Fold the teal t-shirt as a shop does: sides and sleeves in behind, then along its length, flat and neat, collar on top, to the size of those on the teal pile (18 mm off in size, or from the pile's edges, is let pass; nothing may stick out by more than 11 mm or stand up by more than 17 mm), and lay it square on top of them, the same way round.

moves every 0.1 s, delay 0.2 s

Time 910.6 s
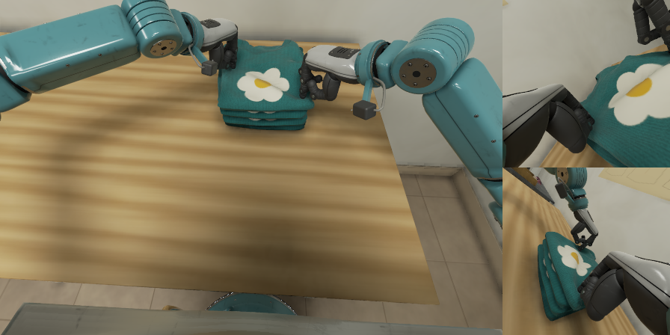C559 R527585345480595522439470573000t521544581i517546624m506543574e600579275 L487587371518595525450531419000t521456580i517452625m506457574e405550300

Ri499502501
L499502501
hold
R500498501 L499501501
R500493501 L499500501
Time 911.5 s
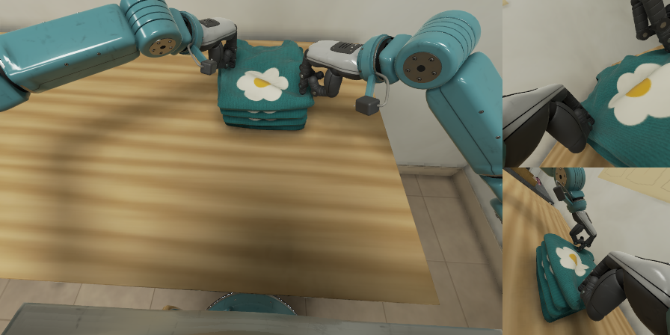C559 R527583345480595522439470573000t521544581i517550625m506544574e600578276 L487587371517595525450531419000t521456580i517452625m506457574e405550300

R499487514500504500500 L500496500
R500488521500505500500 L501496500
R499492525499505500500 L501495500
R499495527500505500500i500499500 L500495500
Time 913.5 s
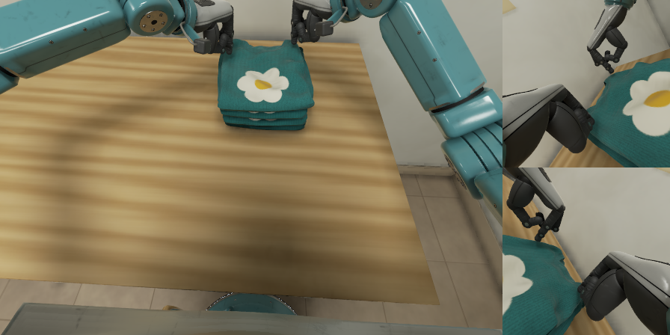C559 R524577379484596525455470584000t521544581i517547624m506544574e581567293 L486580373517595525450531419000t521456580i517452625m506457574e405546300

R500505501
R500507502
R500508502
R499509502501500499500
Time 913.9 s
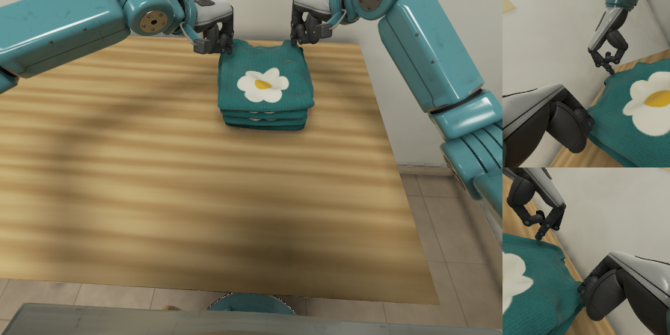C559 R524579380484596525455471584000t521544581i517547624m506544574e581568293 L486580373517595525450531419000t521456580i517452625m506457574e405546300

R500509502
R500508502
R500506502
hold
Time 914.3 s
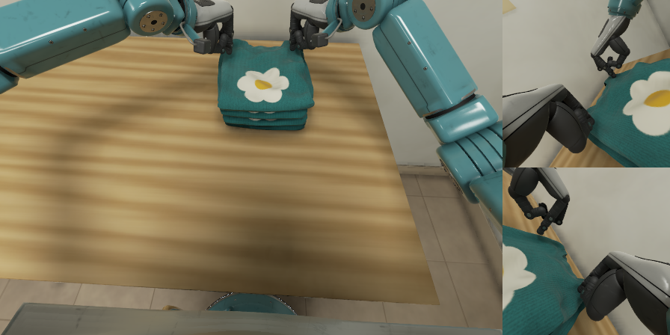C559 R524582381485595526455470584000t521544581i517547624m506544574e580569292 L486580373517595525450531419000t521456580i517452625m506457574e405546300

hold
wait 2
R500503500
R500508500
R500509500
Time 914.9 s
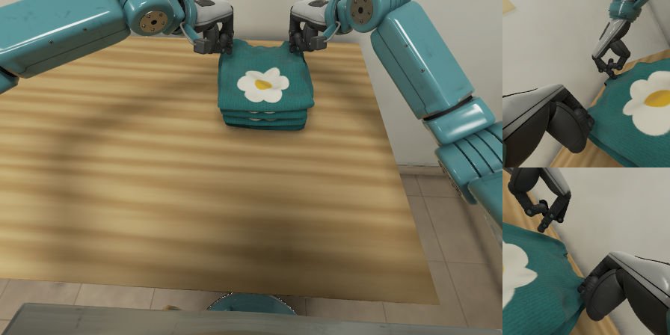C559 R524583381485595526455470584000t521544581i517547624m506544574e580570292 L486580373517595525450531419000t521456580i517452625m506457574e405546300

R500505500
hold
hold
hold
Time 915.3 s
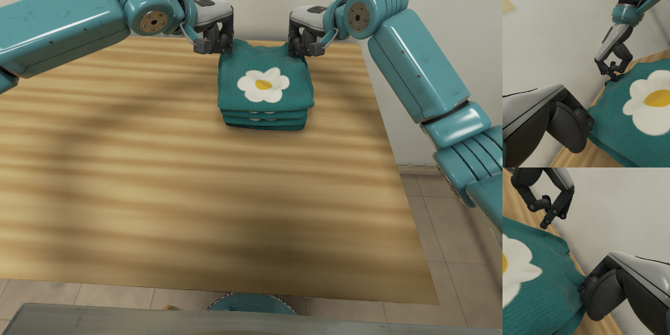C559 R524586381485595526455470584000t521544581i517547624m506544574e580571292 L486580373517595525450531419000t521456580i517452625m506457574e405546300

hold
R501501501i499502501
R501501502
R501501503
R501501503
R501501503
R501501503
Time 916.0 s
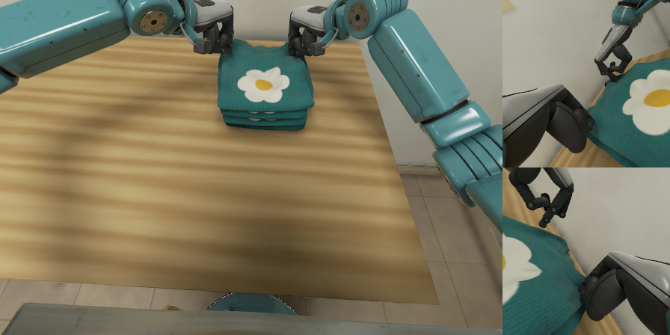C559 R524586382485595526455470584000t521544581i517548625m506544574e580571292 L486580373517595525450531419000t521456580i517452625m506457574e405546300

R500501503
R501501503
R501501503
R501500503
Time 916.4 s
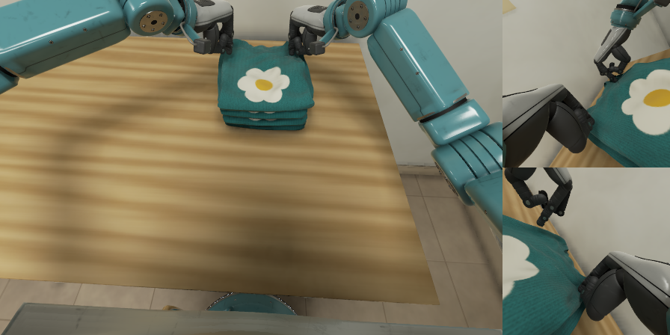C559 R524587383485595526455470584000t521544581i517548625m506544574e579570292 L486580373517595525450531419000t521456580i517452625m506457574e405546300

R501500503
R501501503
R501501503
R500501503
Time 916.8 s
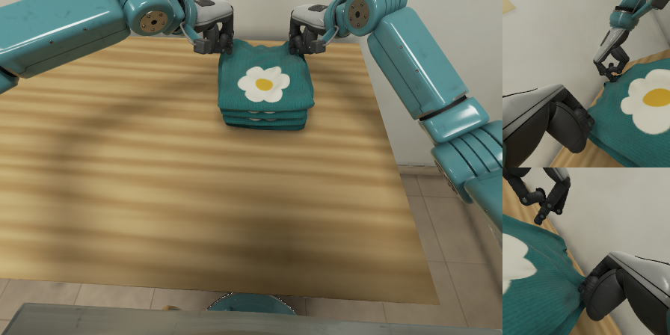C559 R525587384485595526455470584000t521544581i517548625m506544574e579570293 L486580373517595525450531419000t521456580i517452625m506457574e405546300

R500501503
R501501503
R501501503
R501501503
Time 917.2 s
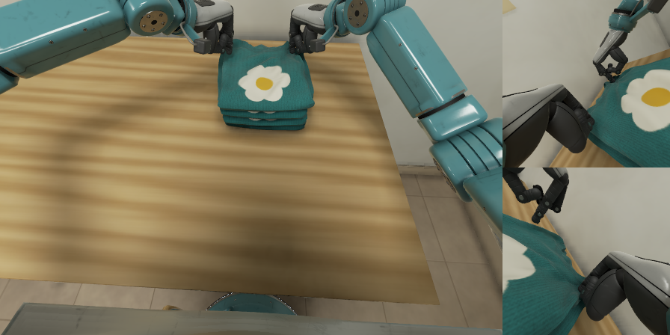C559 R525587385485595526455470584000t521544581i517548625m506544574e578569293 L486580373517595525450531419000t521456580i517452625m506457574e405546300

hold
hold
Ri500501500
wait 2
Ri500499500
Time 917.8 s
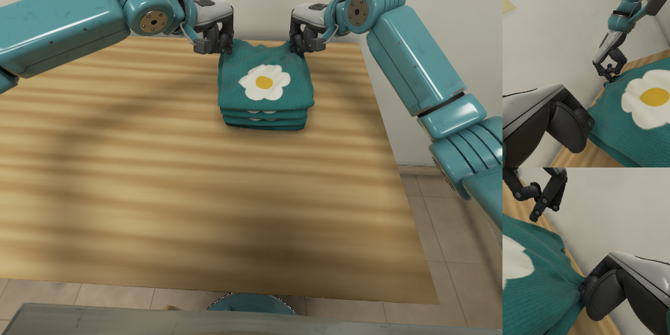C559 R526587386485595526455470584000t521544581i517548624m506544574e577569294 L486580373517595525450531419000t521456580i517452625m506457574e405546300

Ri500497499
hold
Ri500499499
Ri500499499
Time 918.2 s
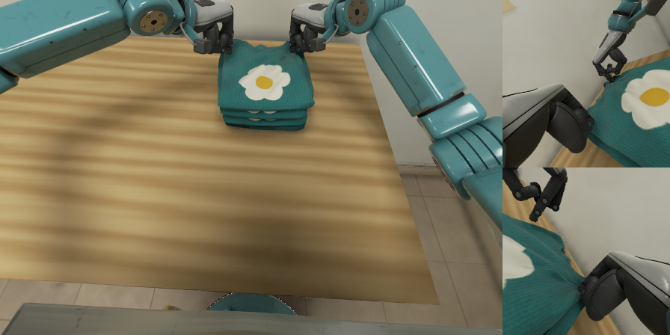C559 R526587386485595526455470584000t521544581i517548624m506544574e577569293 L486580373517595525450531419000t521456580i517452625m506457574e405546300

R500499501i500497499
R500497501 L498500500500501500500
R500494501i501496499 L496500500501502500500
R500492500i500498499 L495500500501503499500
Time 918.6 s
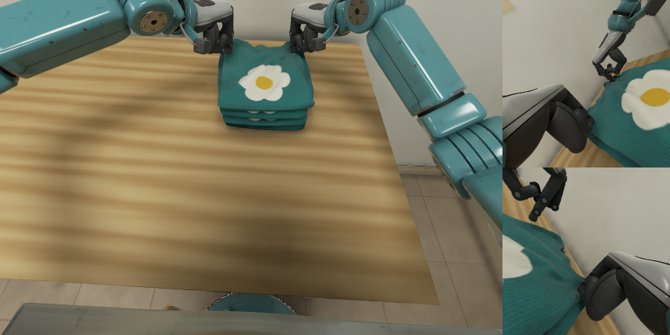C559 R526587387485595526455470584000t521544581i518544623m506544574e577568294 L486580373517595525450531419000t521456580i517452625m506457574e405546300

R500490500i499504501 L494500500501504499500
R503489499i499506502 L494500500502505499500
R505488498 L493501499502505499500
R507490497500499500500 L492501499502506498500
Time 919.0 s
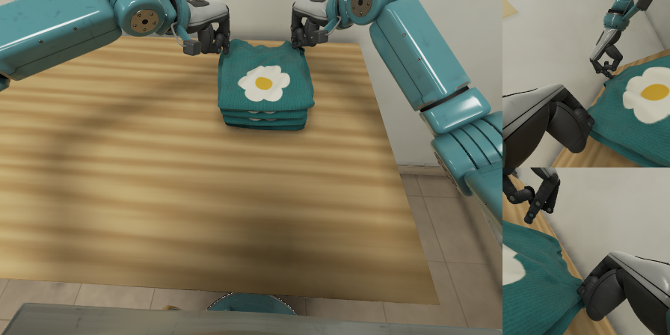C559 R526583387485595526455470584000t521544581i518544623m506544574e577567294 L483579373520595526446533422000t521456580i517452625m506457574e403546299

R508493495501497501500 L492500499503507498500
R510496493503494502500 L491501500503507499500
R511498492504492502500 L492501500503507499500
R511500491504491502500 L491500500503507498500
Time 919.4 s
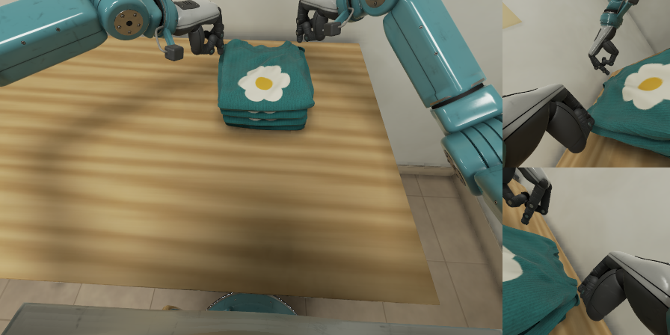C559 R529580385484595527453469582000t521544581i517548624m506544574e580566294 L480580373524593528440537429000t521456580i517452625m506457574e399547297

R511500490504491502500 L491500499503507498500
R511500489504491502500 L491500499503507498500
R511499489504491502500 L492501500503507498500e494500496
R511500489503491502500 L492502500502507498500
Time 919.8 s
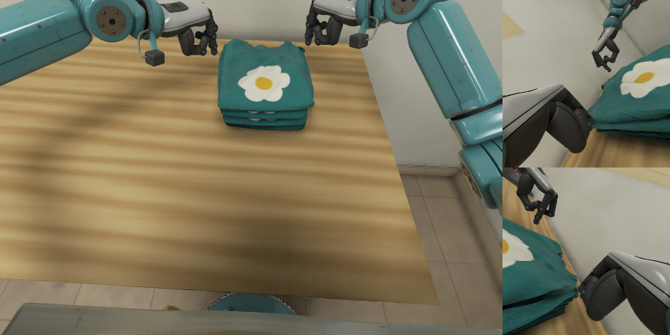C559 R533579381477593530443462573000t521544581i517548624m506544574e587569290 L477580373529591529434541438000t521456580i517452625m506457574e395547294

R510501489503491502500 L492503500502507498500
R509503490503491503500 L493505499503507498500
R509504491504492503500 L494506500503507498500
R509507492503493503500 L495506500502506498500
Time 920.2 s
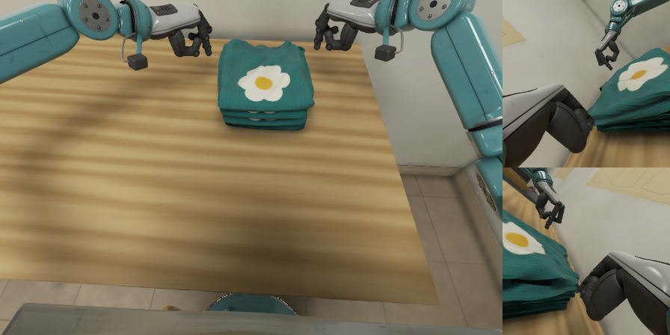C559 R538579376470590532435457563000t521544581i517548624m506544574e592571286 L473580372535589529429546447000t521456580i517452625m506457574e393548292

R507508493503494503500 L496506500502505498500
R506508494503495502500 L496506499502505498500
R506508495502496502500 L496505500502504498500
R505507495502496502500 L497504500501503499500
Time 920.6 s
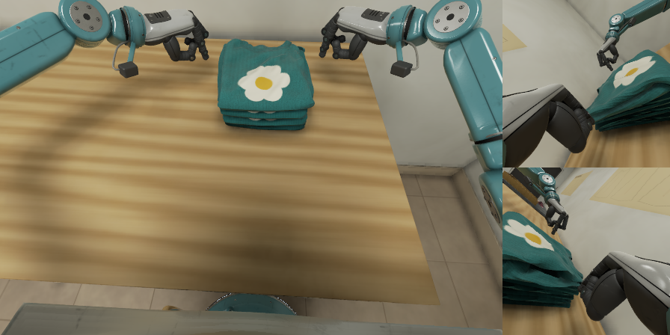C559 R540581373464587533432451555000t521544581i517548624m506544574e595575282 L472582372540587529426549454000t521456580i517452625m506457574e393554291

R503506496 L498503500501502500500
R502503498
R501501500500499500500
hold
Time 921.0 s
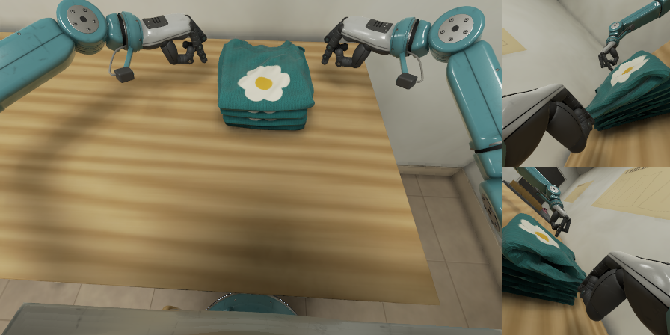C559 R542584371460585533430448550000t521544581i517548624m506544574e596577280 L470584372543586529425552459000t521456580i517452625m506457574e393557290

hold
R498496499499502499500 L502497500499499500500
R496493499498503499500 L505495500498498501500
R494491499497504498500 L508493499497496502500
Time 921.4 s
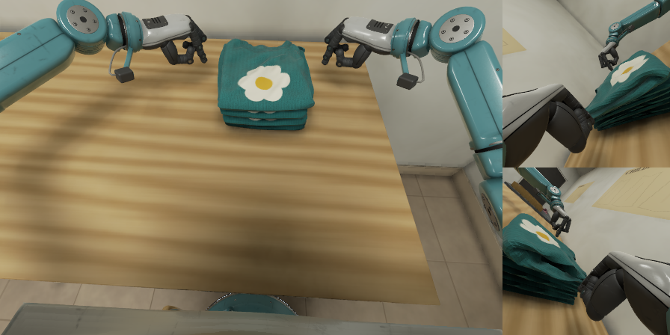C559 R543584371460586533430448549000t521544581i517548624m506544574e596577280 L471584372543586529425551458000t521456580i517452625m506457574e393557290

R492490498497504497500 L510492499497495503500e500480506
R491489497496505497500 L511491499496495504500
R489489497496507497500 L512492499496494504500
R487492497495507496500 L513495499496493504500
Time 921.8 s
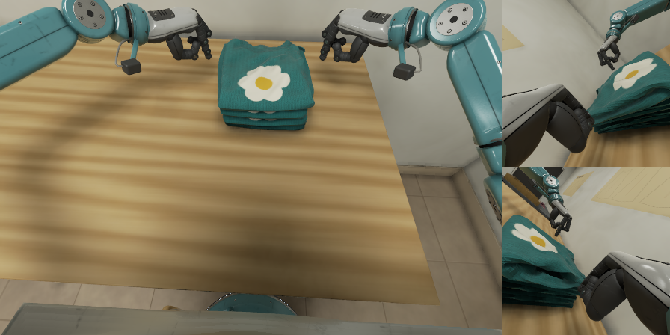C559 R540580370465588531431453556000t521544581i517548624m506544574e597575281 L474581372538588527426547452000t521456580i517452625m506457574e393552292

R485495497495507496500 L514497499495492504500
R484496497495508497500 L515498499494492504500
R483498496495508497500 L515500499495492504500
R483498496495507497500 L514502499495493504500
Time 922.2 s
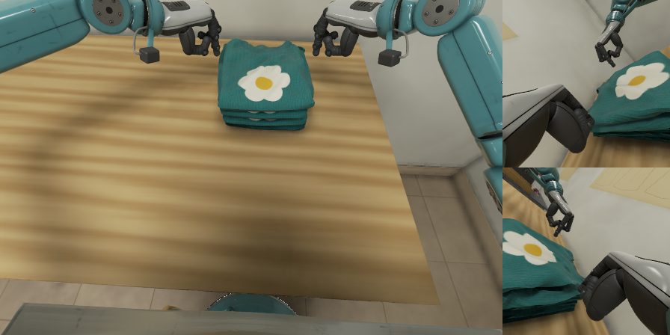C559 R534577369473592528436461566000t521544581i517548624m506544574e596572283 L479579371530592525429539441000t521456580i517452625m506457574e396544295

R484500496495506497500 L511502499495493503500e511491507
R488501497496505498500 L508503500497495502500
R491502497498503499500 L506505500499497501500
R494505498499502499500 L504507500
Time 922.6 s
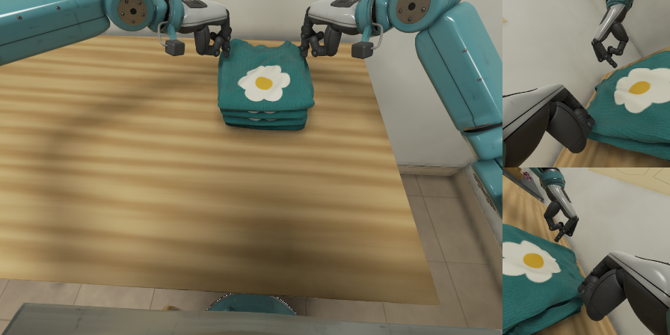C559 R528577367480595524442469575000t521544581i517548624m506544574e591571286 L484580371523595521434531431000t521456580i517452625m506457574e401540299

R496507499 L503508500
R497508500 L501507500
R499508500 L500506500
R500507500 L500505500
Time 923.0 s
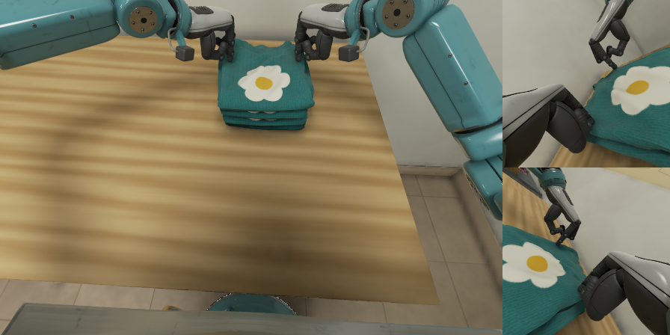C559 R525579366481596523443470577000t521544581i517548624m506544574e590572287 L486583371522595521435530430000t521456580i517452625m506457574e403540300

R500507500 L500505499
R500507500 L500505499
R500507500 L500505500
R501507500 L500505501
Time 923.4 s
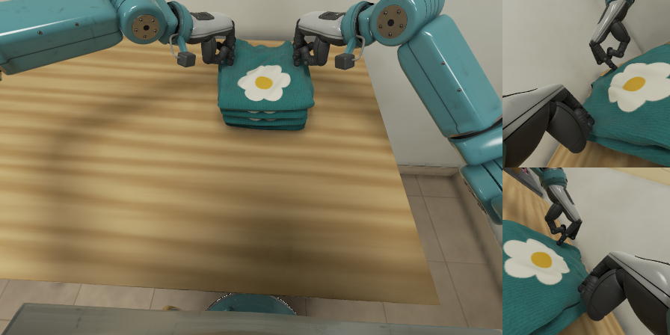C559 R525582366481596523443470577000t521544581i517548624m506544574e589573286 L486585371522595521435530430000t521456580i517452625m506457574e403542300

R501507500 L500505500
R500505500 L500504500
hold
hold
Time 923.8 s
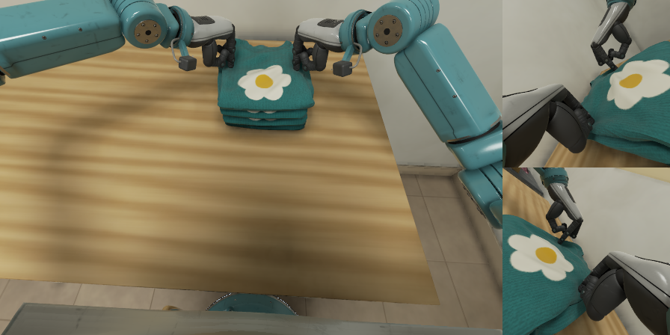C559 R525585366481596523443470577000t521544581i517548624m506544574e590575285 L486587371522595521435530430000t521456580i517452625m506457574e403543300

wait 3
Ri500499500
hold
hold
Ri500499499
R501500500 L501503500
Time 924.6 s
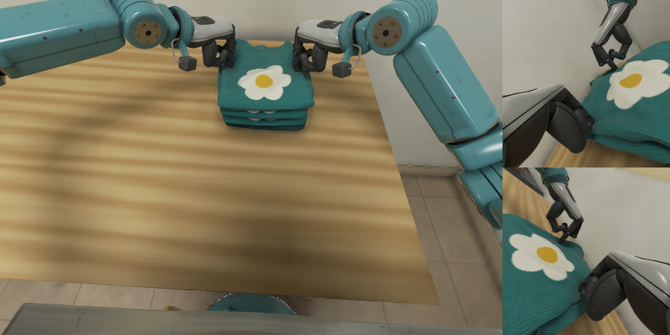C559 R525585366481596523443470577000t521544581i517547624m506544574e589575285 L486587371522595521435530430000t521456580i517452625m506457574e403543300

R502500501i500501500
Ri500499499 L502502500
R502500501i500497499 L503502500
R503500500i501496498 L503502499i500499500
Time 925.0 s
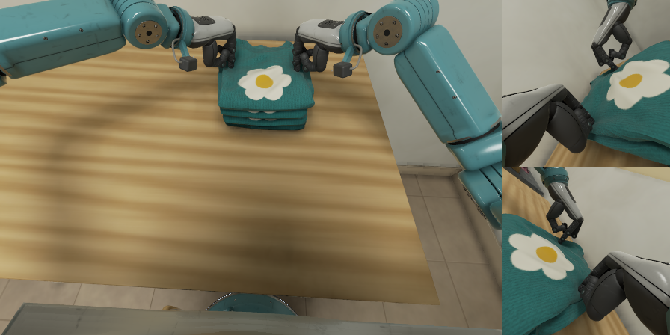C559 R526585366481596523443470577000t521544581i517547624m506544574e590575285 L486587371522595521435530430000t521456580i517453624m506457574e403543300

Ri501495499 L503503499
R502501500i500499500 L503502500
R502501501i499502501 L503502500
R503500501i499503501 L503502499
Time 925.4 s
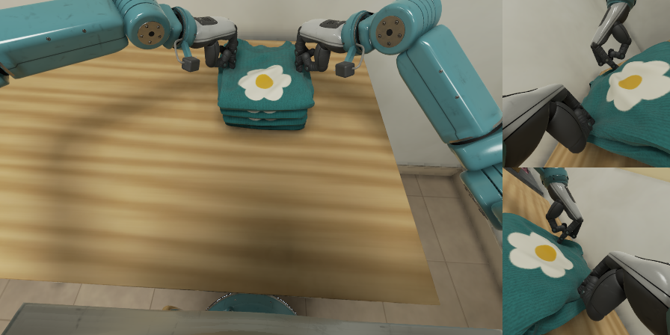C559 R527585366481596523443470577000t521544581i518543623m506544574e590575285 L487587371522595521435530430000t521456580i518454624m506457574e404543300

Ri499505502 L503502499
R502500500 L503502500
R502500500i500502501 L503502500i499496501
R502500500i500501500 L503502500
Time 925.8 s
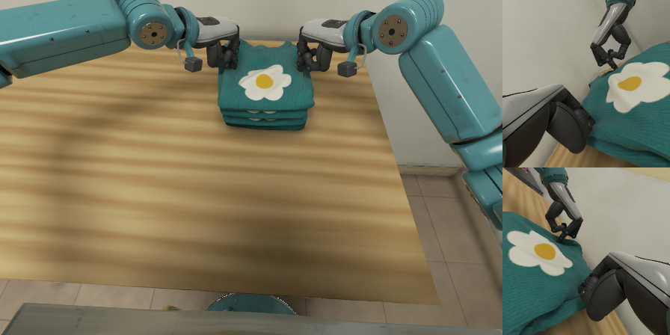C559 R527585367481596523443470577000t521543581i518545624m506544574e591575285 L488587371522595521435530430000t521456580i518455624m506457574e404543300

R502500500 L503501499
R502501500 L503501500
R502501501i500499500 L503502500i499495502
Ri500500501
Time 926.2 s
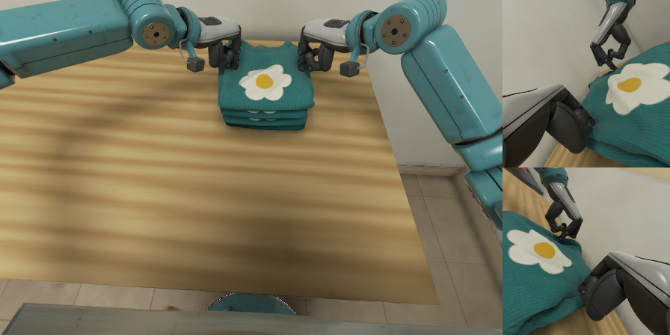C559 R528585366481596523443470577000t521544581i517548624m506544574e591575284 L489587371522595521435530430000t521457580i518455624m506457574e405543301

Li499494502
R500500500 Li499494502
hold
L501501500i499495501
hold
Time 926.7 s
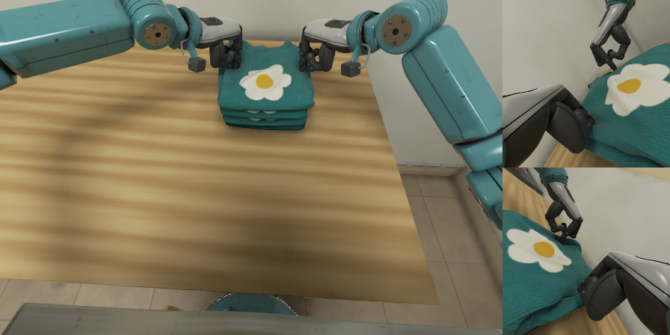C559 R529585367481596523443470577000t521544581i518547624m506544574e591575284 L490587371522595521435530430000t521456580i517452625m506457574e405543301

R500498500 L501499500
R500494500 L501495500i499495501
R501490500 L500491500i499494502
R502487500e504491503 L499487501
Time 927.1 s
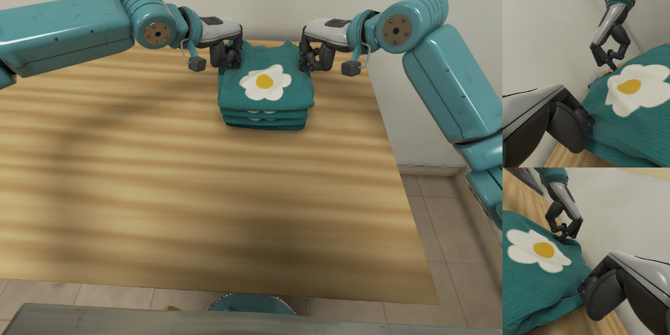C559 R529585367481596523443470577000t521544581i518547624m506544574e591574284 L490587371522595521435530430000t521456580i517452624m506457574e405543301

R505487500 L496485501i500499500
R510488499500500501500 L491485501i501503499
R513492499499502503500 L487489500499499498500e490492495
R513496499498505507500 L487495500497496494500i500503499
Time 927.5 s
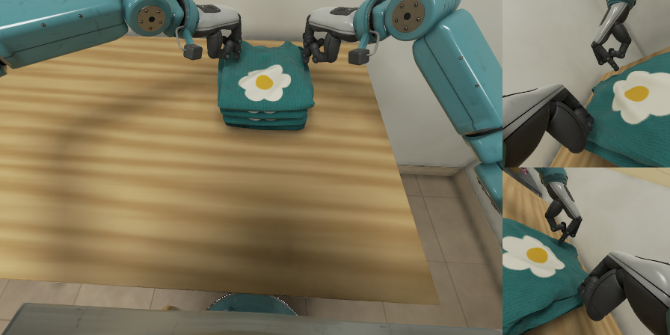C559 R530580366481595523443470577000t521544581i518547624m506544574e593571285 L489581371522595521435530430000t521456580i517449625m506457574e405541301

R512499498497507510500 L487499500495493491500
R513501497496508512500 L486501501495491489500i500501500
R513501497496508513500 L486501500495491488500
R513501496496509513500 L486501499495491487500
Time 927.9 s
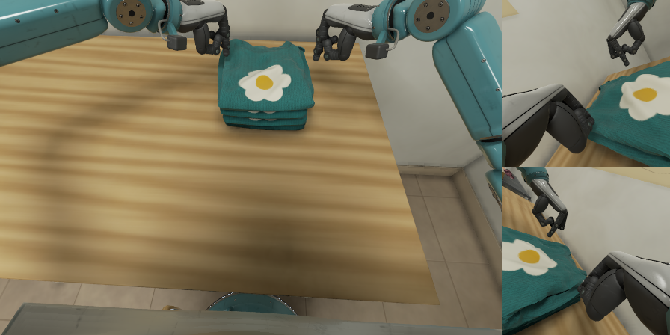C559 R536578366472594522453467582000t521544581i518547624m506544574e596572283 L483579371529594518443532424000t521456580i517453624m506457574e400540298

R512501496496509513500 L486501500494491487500
R512502495496510513500 L486501500494490487500
R512502494496510514500 L486501499494490487500
R512502494496510514500 L486501498494490486500
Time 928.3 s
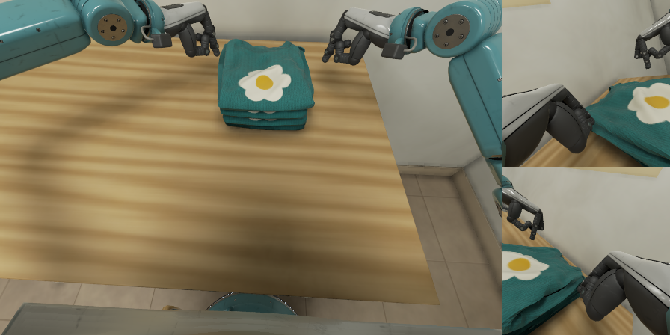C559 R540578364457588521471465589000t521544581i518547624m506544574e600577277 L478579371545588516461535415000t521456580i517452624m506457574e394544294

R511502493495509514500 L486502498494490486500
R509502493495509514500 L487502499495490487500
R508502492496510514500 L489502498495490487500
R507502492496510513500 L489502498494491487500
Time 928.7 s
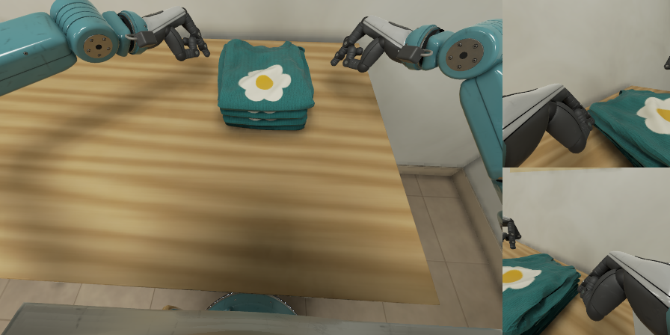C559 R545578361442579523492467594000t521544581i518547624m506544574e602582270 L472579370559579516482533407000t521456580i517452624m506457574e389549289

R507503491496509513500 L490502498494491487500
R505503491496509513500 L491502498495491488500
R503503491496508512500 L493503497495491488500
R502502491497507511500 L494502497495492489500
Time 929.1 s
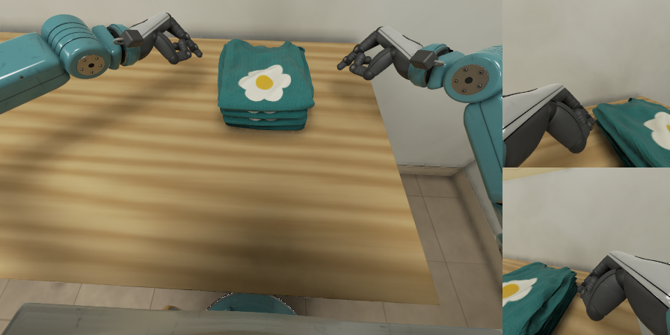C559 R548579358431567527512473596000t521544581i518547624m506544574e603587263 L468580369571568519501526404000t521456580i517452624m506457574e385554284

R502503491497507510500 L495502497496493490500
R502503491497507509500 L496502497496493491500
R500502492497506509500 L497503497496494491500
R499502493498505508500 L498502498497494492500
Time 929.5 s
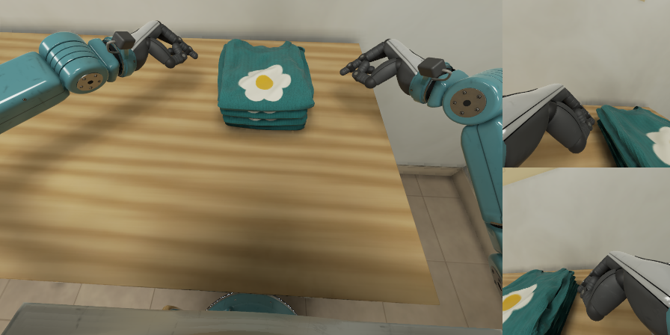C559 R548580354424557532526481595000t521544581i518547624m506544574e601593256 L466580368578557524516519403000t521456580i517452624m506457574e383560280

R499503493498505506500 L499502498498495494500e500507495
R499502494498504505500 L499501498498496495500
R500501496499503504500 L499501498498497496500
R500501498
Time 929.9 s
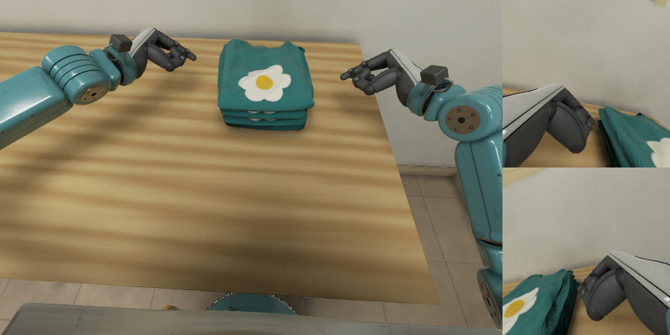C559 R548581351421550537535487593000t521544581i518547624m506544574e598597251 L465581367582550528525512404000t521456580i517452624m506457574e383565277

hold
R500500500
hold
Lt501498501i499496501
Lt512488506i498472505m499498514
Lt525473508i500438498m498475543
Lt531461503i505417480m497425547
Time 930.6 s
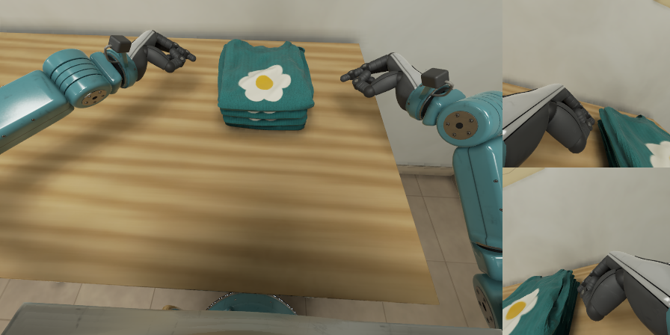C559 R548581350421548538538489592000t521544581i518547624m506544574e597598249 L465581367583548529528510404000t522456580i517452625m506457574e383566276

Lt526456492i507430469m498394514
Lt512462484i510459472m500412486
Lt503477486
Lt497489491i504498498m501493494
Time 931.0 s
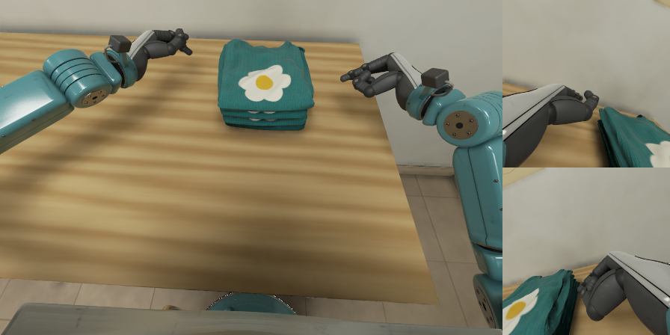C559 R548581350421548538538489592000t521544581i518547624m506544574e597598249 L465581367583548529528510404022t554420588i520373613m503392627e383566276

Lt499502503i502507507m500523516
Lt495511513i502520517m501579518
Lt487518518i503524518m501606479
Lt477520515i502519513m501584443
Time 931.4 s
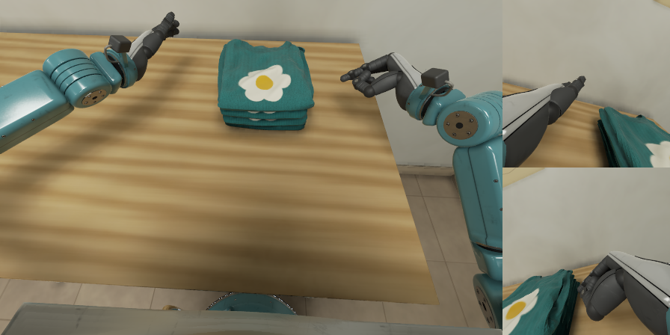C559 R548581350421548538538489592000t521544581i518547624m506544574e597598249 L465581367583548529528510404025t558397575i526360601m504354610e383566276

Lt480516511m501537442
Lt488509504i500509504
Lt496503500m500499491
Lt499502500
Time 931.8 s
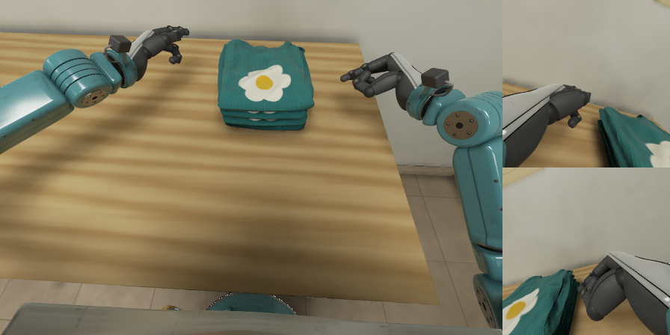C559 R548581350421548538538489592000t521544581i518547624m506544574e597598249 L465581367583548529528510404000t540415593i529382618m505460582e383566276

Rt501502501i499505502m500500501 Lt500501499
Rt510511505i498531505m499501515
Rt524525508i500562498m498524543
Rt531538504i506582478m497575546
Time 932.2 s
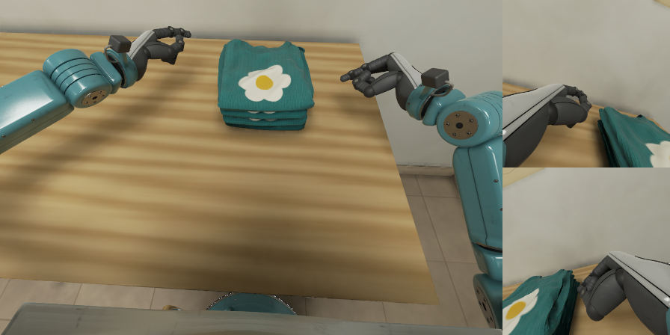C559 R548581350421548538538489592000t521544581i517548625m506544574e597598249 L465581367583548529528510404000t533421595i529390621m505460564e383566276

Rt527544494i510569468m499606513
Rt515538483i509540473m500588486
Rt504525483i506516484
Rt497512490i503503497m501507494
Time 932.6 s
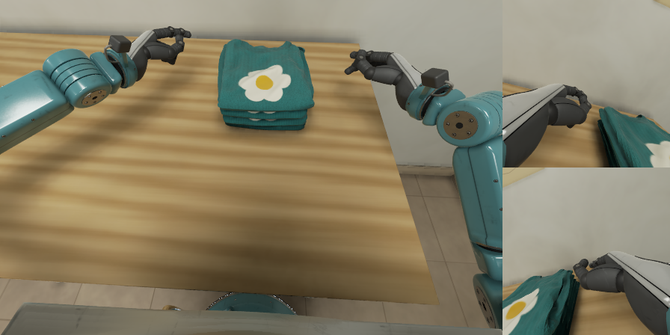C559 R548581350421548538537489592023t553579589i521626613m503608626e597598249 L465581367583548529528510404000t533422594i529390621m505460564e383566276

Rt497500502i502493507m500477516
Rt495490513i502481516m500427520
Rt488482518i503479516m501396483
Rt480481515i502477514m501414448
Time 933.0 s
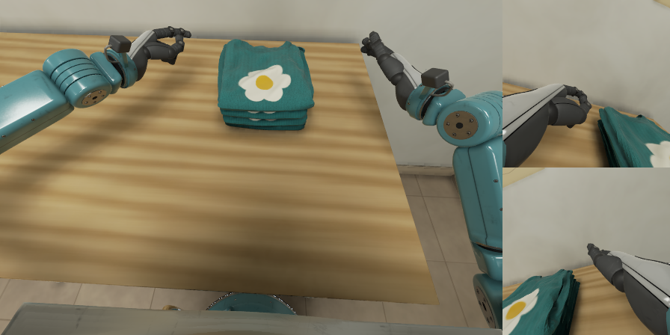C559 R548581350421548538538489592025t557603574i527641600m504645609e597598249 L465581367583548529528510404000t533422594i529390621m505460564e383566276

Rt481486509m501458444
Rt487491504i499489505
Rt494496501
Rt499497501m500501494
